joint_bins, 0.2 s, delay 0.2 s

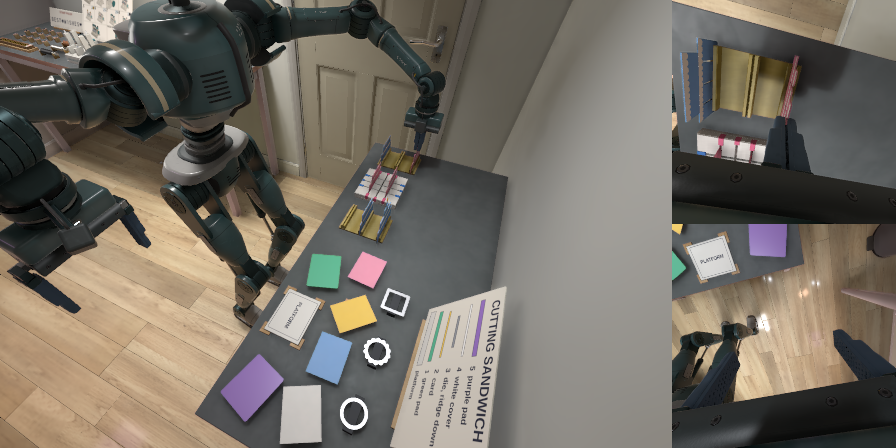R joints 44 114 -35 110 110 -95 6, 281 -506 1131, 0 0 -100, 0 -100 0, 110. L joints 92 45 -115 71 -81 67 -66, 549 341 895, 1 0 -100, 100 0 1, 1. Torso joints 439. Base. Camera 683 -596 1513, -28 60 -75, 90 43 0

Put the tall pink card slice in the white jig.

128 128 128 128 128 128 128 255 133 130 129 131 128 133 129 1 128 128 128 128
